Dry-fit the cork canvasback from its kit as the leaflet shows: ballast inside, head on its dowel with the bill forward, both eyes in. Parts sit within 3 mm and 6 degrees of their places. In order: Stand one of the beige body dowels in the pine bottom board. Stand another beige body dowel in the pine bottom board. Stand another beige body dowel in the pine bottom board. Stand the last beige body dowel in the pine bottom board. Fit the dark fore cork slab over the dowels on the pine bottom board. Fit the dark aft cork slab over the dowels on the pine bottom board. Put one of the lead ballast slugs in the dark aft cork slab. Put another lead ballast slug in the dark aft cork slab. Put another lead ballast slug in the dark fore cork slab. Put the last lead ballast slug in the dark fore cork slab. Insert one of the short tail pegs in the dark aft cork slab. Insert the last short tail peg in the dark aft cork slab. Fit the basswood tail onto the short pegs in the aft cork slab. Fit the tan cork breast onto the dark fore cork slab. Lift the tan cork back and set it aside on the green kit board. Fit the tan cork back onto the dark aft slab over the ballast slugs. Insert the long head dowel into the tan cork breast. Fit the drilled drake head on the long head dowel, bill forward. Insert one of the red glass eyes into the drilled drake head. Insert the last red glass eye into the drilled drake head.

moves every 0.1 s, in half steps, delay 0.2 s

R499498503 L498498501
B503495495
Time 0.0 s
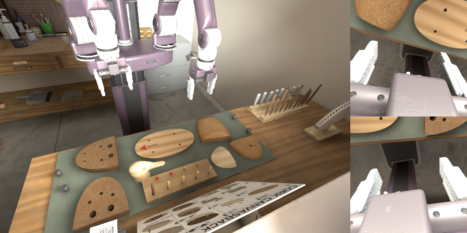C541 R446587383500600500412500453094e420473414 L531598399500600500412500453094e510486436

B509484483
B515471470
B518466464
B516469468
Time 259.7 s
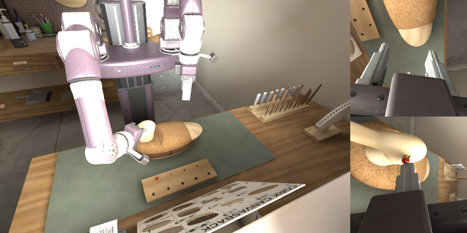C541 R475619361532550580538416537000e438538357 L514587382500600500500500600059e504477427

hold
R499498503
R502496495
R505494488
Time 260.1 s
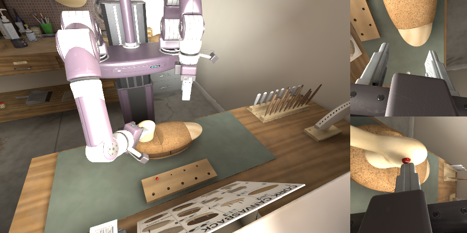C541 R475619362533550580538416537000e438538357 L513587382500600500500500600059e504477427

hold
hold
hold
R500478500497500499500
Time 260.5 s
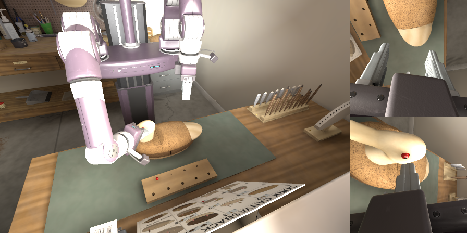C541 R475619360532550580539416537000e438539357 L514587382500600500500500600059e504477427

R502464499496500497500
R507480492489496488500
R513510486480494476532
R517524482478492471500
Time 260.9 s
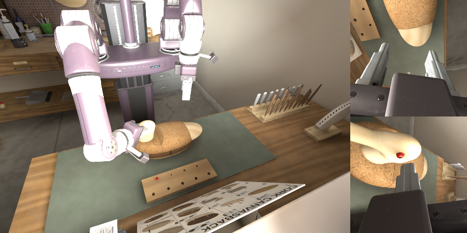C541 R476614360533552579537416540000e438535358 L513587382500600500500500600059e504477427

R517526482475492470500
R516528480473492471500
R516528480474494473500
R515526478472494474500
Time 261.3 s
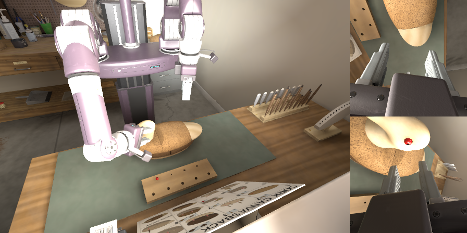C541 R479620355540557572516418555032e438537357 L514587382500600500500500600059e504477427

R516526475471492475500
R516526475471492475500
R516526475471492477500
R514524472470492478500
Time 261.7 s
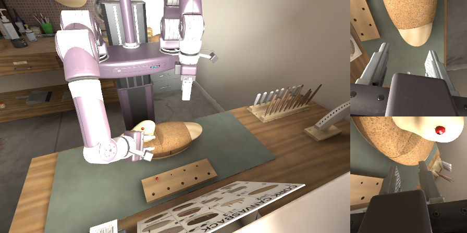C541 R483626350547562563498430571032e437540357 L513587382500600500500500600059e504477427

R514524472468492479500
R513524473466492480500
R512522471467492481500
R512520471467490481500
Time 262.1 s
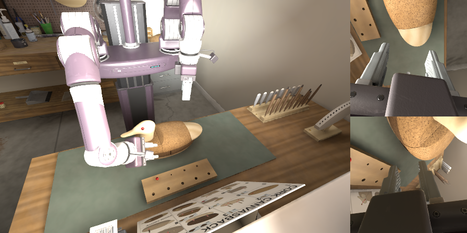C541 R486632344554566552482449584032e437543357 L514587382500600500500500600059e504477427

R512522471468490483500
R511522469466490484500
R508520468465490485500
R507518467464490488500
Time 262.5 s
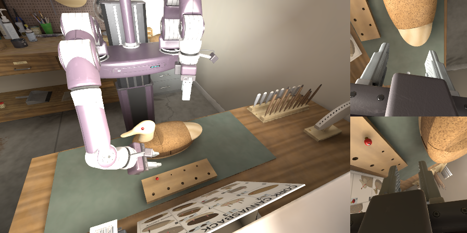C541 R489637337560569540470473591032e436546357 L513587382500600500500500600059e504477427

R505516472469490489500
R502510483481494494500
hold
hold
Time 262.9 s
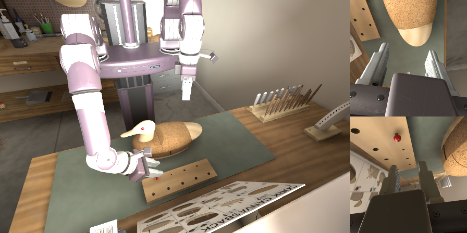C541 R490641331564572529461498592032e436548357 L513587382500600500500500600059e504477427

hold
R502524504499502498500
R502550504
R500554504497502499500
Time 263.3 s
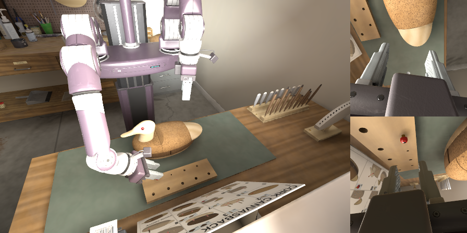C541 R490641330564572527462499592032e436550358 L513587382500600500500500600059e504477427

R499540503
R499522503
hold
hold
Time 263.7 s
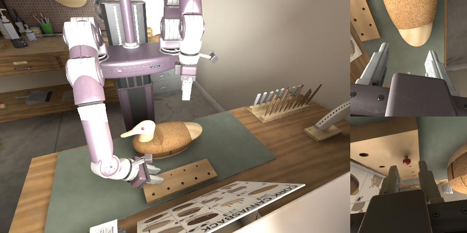C541 R490652330564572526462500593032e436559358 L514587382500600500500500600059e504477427

R499498503500500500468
hold
hold
hold
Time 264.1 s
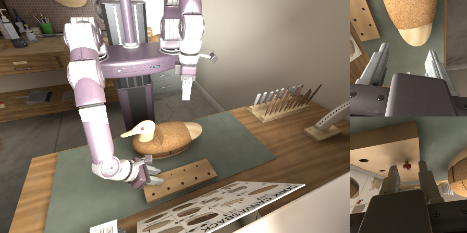C541 R490652330564572526462500593015e436559358 L513587382500600500500500600059e504477427

hold
hold
R499476503
R499458503
R499466503
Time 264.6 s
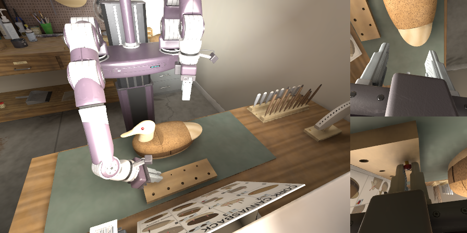C541 R490651330565572526462500593011e436557358 L514587382500600500500500600059e504477427

hold
hold
hold
hold
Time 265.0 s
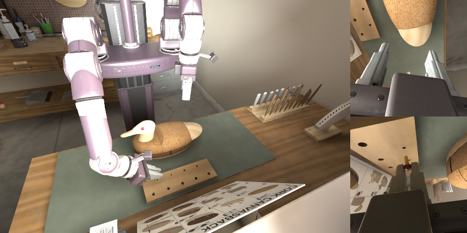C541 R490647331564572526462500593011e436553358 L513587382500600500500500600059e504477427

B499499500
B492494500
B481485500
B471478500
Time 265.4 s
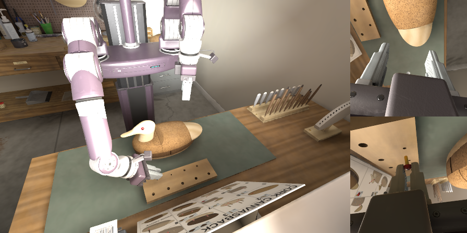C541 R490647331564572526462500593011e435553359 L513587382500600500500500600059e503477428

B469476500
B476481500
B488490500
hold
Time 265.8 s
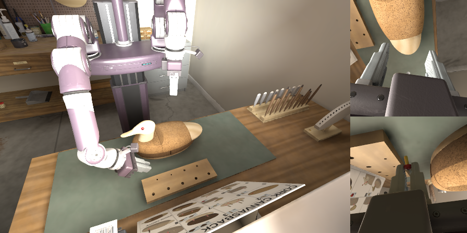C541 R475646339565572526462501593011e422553366 L498586391501600499500501600059e490477435

hold
hold
hold
hold
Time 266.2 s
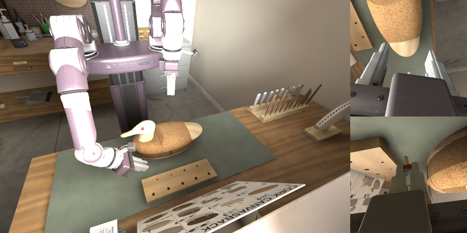C541 R477647338564572526462500593011e421553366 L500587389500600500500500600059e489477435

hold
hold
hold
hold
